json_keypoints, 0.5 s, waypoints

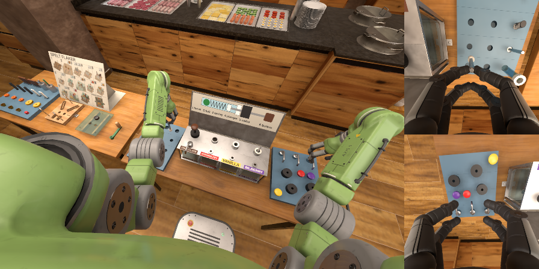R 494 -379 236, 0 0 -100, 4 100 0, 46, tips 18 -31 147, 18 31 146, -18 31 146, -18 -31 146. L 559 343 170, 0 1 -100, 5 100 1, 3, tips 18 9 146, 18 -10 145, -18 -6 146, -18 3 146. Base. Camera 101 20 832, 52 16 -84, 28 -96 0
{"right": {"points": [493.6, -378.6, 355.8, 492.6, -411.9, 235.9, 495.1, -345.8, 235.8], "thumb": [18.4, -31.4, 146.6], "index": [18.4, 30.7, 146.5], "middle": [-18.4, 30.7, 146.5], "ring": [-18.4, -30.6, 146.5]}, "left": {"points": [558.5, 342.8, 290.1, 559.5, 354.7, 170.1, 558.5, 332.1, 170.0], "thumb": [18.3, 8.9, 145.8], "index": [18.4, -9.7, 145.4], "middle": [-18.4, -5.9, 145.6], "ring": [-18.4, 3.5, 145.8]}, "base": [0.0, 0.0, 0.000]}

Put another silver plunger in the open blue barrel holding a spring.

{"right": {"points": [493.7, -379.1, 355.7, 492.8, -412.3, 235.7, 495.2, -346.1, 235.6], "thumb": [18.4, -31.2, 146.6], "index": [18.4, 31.4, 146.5], "middle": [-18.4, 31.4, 146.5], "ring": [-18.4, -31.4, 146.5]}, "left": {"points": [584.4, 225.6, 360.8, 584.9, 235.7, 240.8, 584.0, 215.7, 240.8], "thumb": [18.3, -14.6, 132.3], "index": [18.4, 24.5, 123.9], "middle": [-18.4, 27.6, 122.6], "ring": [-18.4, -31.4, 120.9]}, "base": [0.1, 0.0, 0.000]}
